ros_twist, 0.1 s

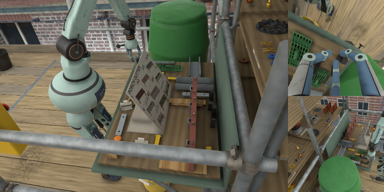R 226 310 103, -1 -1 -100, 4 100 -1, 25, tips 0 -21 147, 18 10 147, -18 10 146. Base. Camera 619 -947 879, -21 73 -65, 98 18 -11

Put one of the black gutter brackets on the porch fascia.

twist: {linear: {x: 0.007, y: 0.007, z: 0.041}, angular: {x: 0.00, y: 0.00, z: 0.18}}
gripper: {position: 0.026}
thumb: {thumb_x: 0.000, thumb_y: 0.000, thumb_z: 0.000}
index: {index_x: 0.000, index_y: 0.000, index_z: 0.000}
middle: {middle_x: 0.000, middle_y: 0.000, middle_z: 0.000}
cmd_vel: {linear: {x: 0.000, y: 0.000}, angular: {z: 0.00}}
